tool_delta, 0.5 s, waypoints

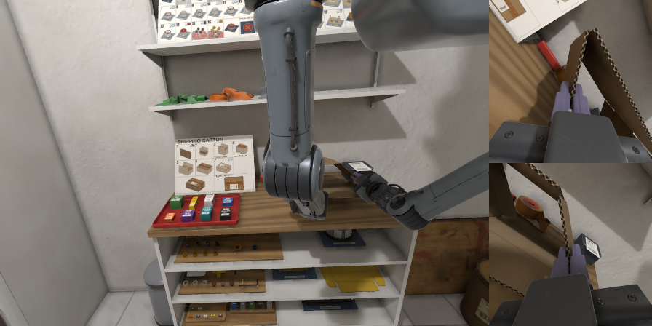R 407 387 827, -4 7 100, 67 -73 8, 7. L 152 397 852, -4 8 100, 67 -73 9, 7. Base. Camera 545, -2 34 94, 100 7 0

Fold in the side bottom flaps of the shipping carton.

R532528506516476504493 L538533525515477504493 B500500500
